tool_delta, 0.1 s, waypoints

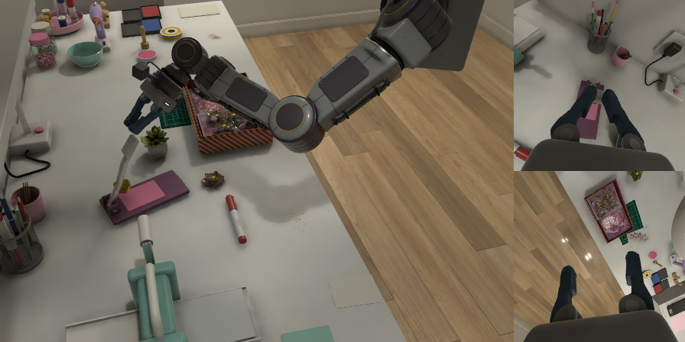R 52 286 1199, -15 98 -16, -99 -15 -3, 72. L -248 570 800, -65 62 -44, -56 0 83, 8. Base. Camera 775, 0 66 76, 100 0 0

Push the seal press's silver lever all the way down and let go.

R500500500 L505499540499505500492 B500500500
